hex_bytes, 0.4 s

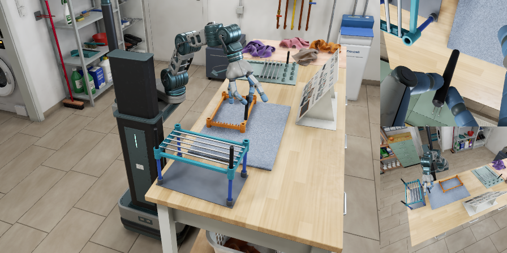R 198 639 1159, 26 91 -34, 79 0 61, 7, tips 0 -13 156, 97 0 155, 0 12 157, -97 0 156. Base. Camera 1812, -2 55 84, 100 4 0

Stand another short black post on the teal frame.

800800800800800800FFF8008008008008008008008008008008008003037EE854
